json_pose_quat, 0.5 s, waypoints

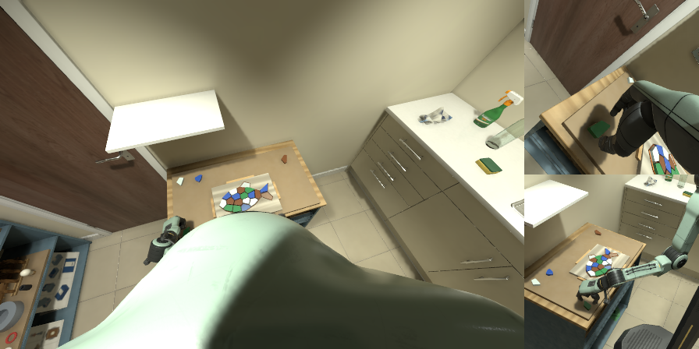R 387 354 71, 8 -19 -98, 94 34 0, 32, tips 19 21 149, 19 91 150, 8 52 90, -13 48 79. Base. Camera 98 -11 986, 52 -9 -85, -17 -99 0
{"arm": {"position": [0.387, 0.354, 0.071], "rotation": [0.087, 0.570, 0.815, -0.058], "gripper": 0.032, "thumb": [0.019, 0.021, 0.149], "index": [0.019, 0.091, 0.150], "middle": [0.008, 0.052, 0.090], "ring": [-0.013, 0.048, 0.079]}, "base": [0.000, 0.000, 0.000]}

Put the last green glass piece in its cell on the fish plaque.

{"arm": {"position": [0.387, 0.353, 0.058], "rotation": [0.086, 0.569, 0.816, -0.058], "index": [0.019, 0.092, 0.150], "middle": [0.007, 0.053, 0.089]}, "base": [0.000, 0.000, 0.001]}
